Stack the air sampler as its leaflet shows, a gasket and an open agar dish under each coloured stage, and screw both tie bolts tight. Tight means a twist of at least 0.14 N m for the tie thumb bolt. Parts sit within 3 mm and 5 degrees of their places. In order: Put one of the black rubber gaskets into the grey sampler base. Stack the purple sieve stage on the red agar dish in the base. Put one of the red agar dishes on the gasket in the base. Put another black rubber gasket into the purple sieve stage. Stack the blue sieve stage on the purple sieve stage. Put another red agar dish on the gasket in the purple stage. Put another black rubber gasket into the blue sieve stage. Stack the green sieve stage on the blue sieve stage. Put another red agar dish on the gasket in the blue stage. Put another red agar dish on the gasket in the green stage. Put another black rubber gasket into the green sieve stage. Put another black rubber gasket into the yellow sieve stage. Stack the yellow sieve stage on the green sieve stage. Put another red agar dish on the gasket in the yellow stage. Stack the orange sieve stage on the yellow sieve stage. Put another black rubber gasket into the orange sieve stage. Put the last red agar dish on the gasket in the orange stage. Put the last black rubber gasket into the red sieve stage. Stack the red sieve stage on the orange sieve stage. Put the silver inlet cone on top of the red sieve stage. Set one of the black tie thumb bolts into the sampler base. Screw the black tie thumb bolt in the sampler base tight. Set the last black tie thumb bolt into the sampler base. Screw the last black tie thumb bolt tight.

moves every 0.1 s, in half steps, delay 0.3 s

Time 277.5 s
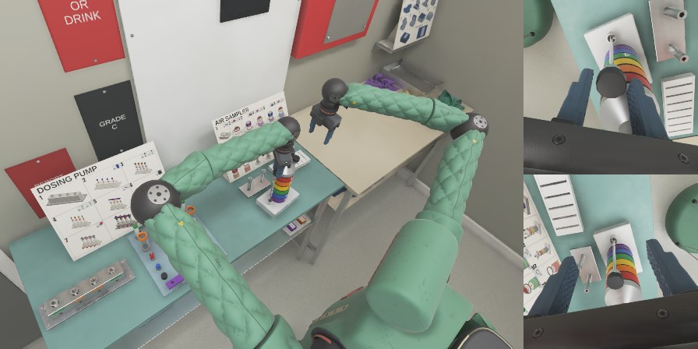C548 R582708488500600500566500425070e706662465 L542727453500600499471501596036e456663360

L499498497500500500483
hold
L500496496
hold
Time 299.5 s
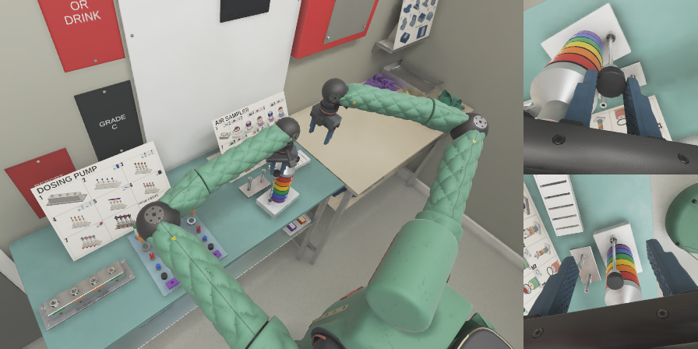C548 R582708488500600500566500425070e706662465 L542728453500600500400500498028e453692365

hold
hold
L500498496500502500514
L500498496500502500509
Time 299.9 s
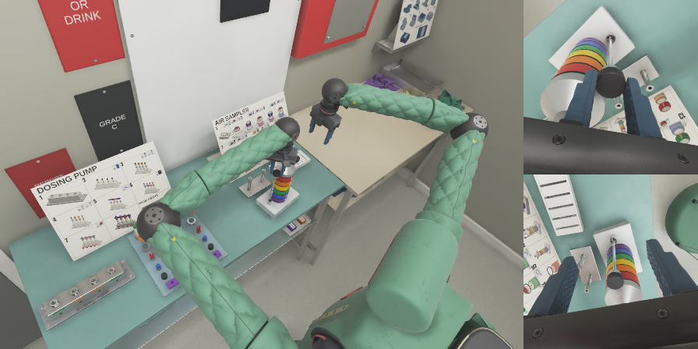C548 R582708488500600500566500425070e706662465 L542728453500600500401500514028e453694366

hold
hold
L499496497
hold
hold
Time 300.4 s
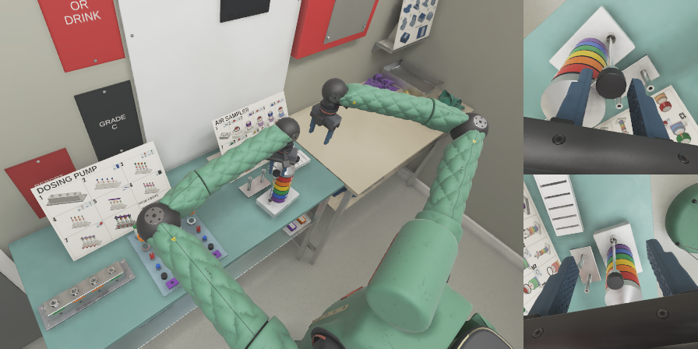C548 R582708488500600500566500425070e706662465 L542728453500600500401500515037e453694366

L499484497
L499468497
L500448496e511472508
L504432493500500500533e512448504
L513416484e513432500
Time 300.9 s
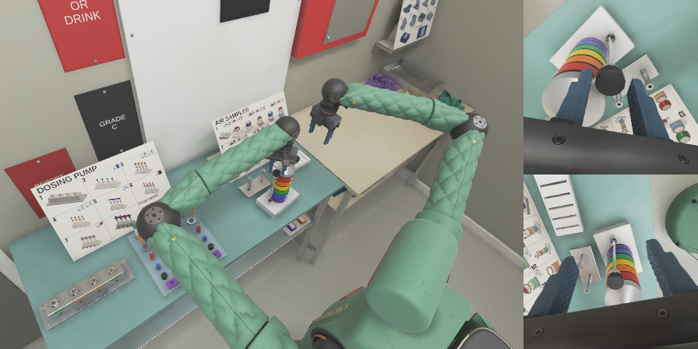C548 R582708488500600500566500425070e706662465 L542726453500600500401500515037e453693366

L522412471e515410492
L528416463e514416490
L529426461e513448496
L524444467
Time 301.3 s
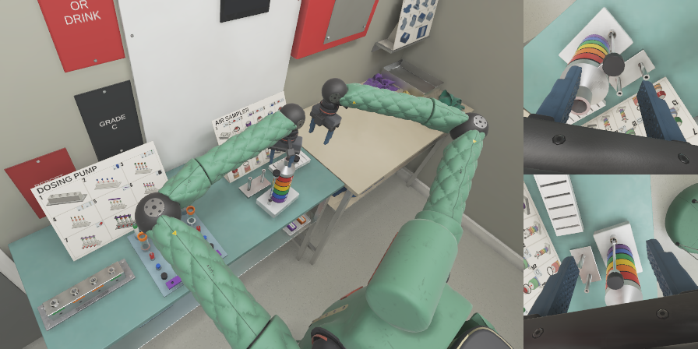C548 R582708488500600500566500425070e706662465 L544711451500600500401500515068e455681365

L514464478
L506480488
hold
hold
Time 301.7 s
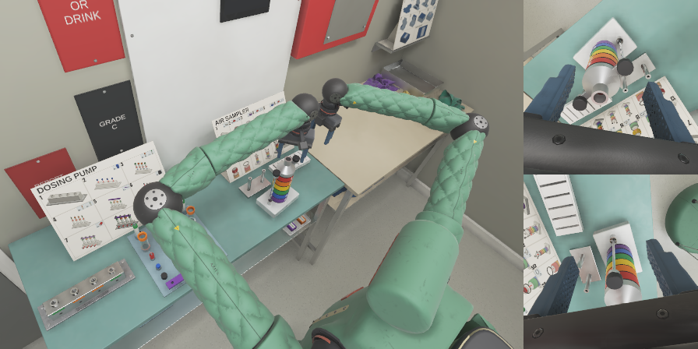C548 R582708488500600500566500425070e706662465 L549697444500600500401500515070e457667362

hold
hold
hold
L502496496
hold
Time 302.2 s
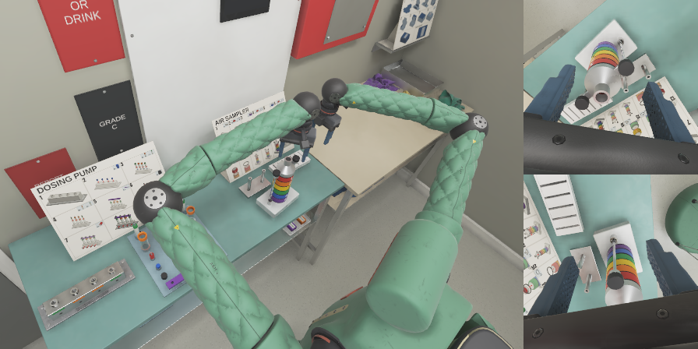C548 R582708488500600500566500425070e706662465 L550695444500600500401500515070e457666362

L500498496
hold
hold
hold
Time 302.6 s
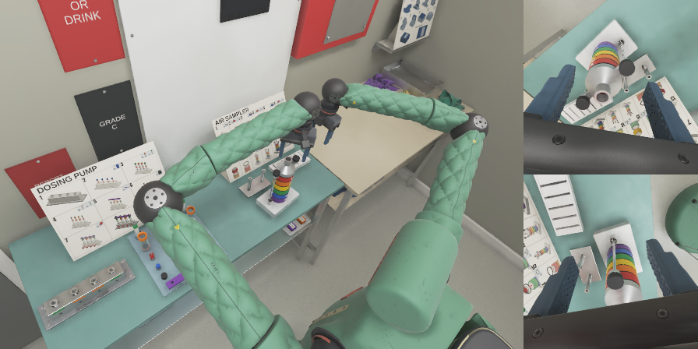C548 R582708488500600500566500425070e706662465 L550695444500600500401500515070e457666362

hold
hold
hold
hold
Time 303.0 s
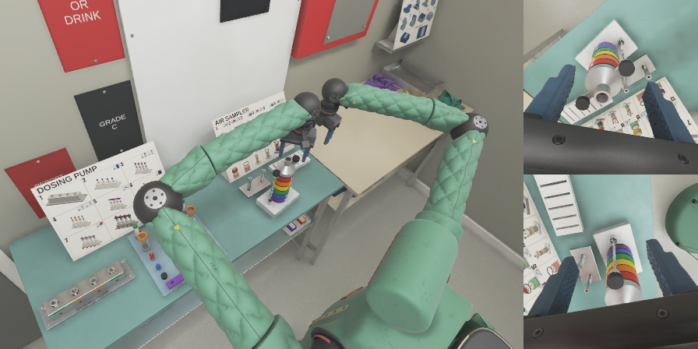C548 R582708488500600500566500425070e706662465 L550695444500600500401500515070e457666362

hold
hold
hold
hold
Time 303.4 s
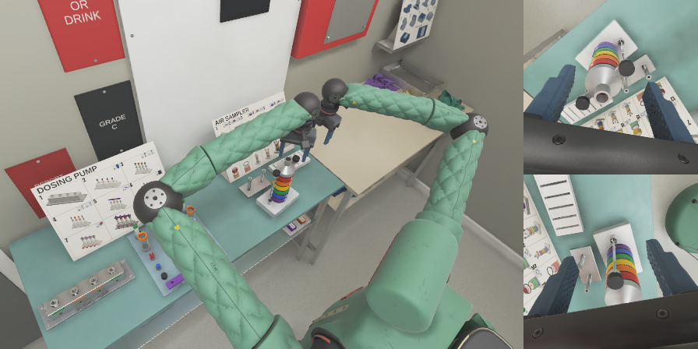C548 R582708488500600500566500425070e706662465 L550695444500600500401500515070e457666362

done
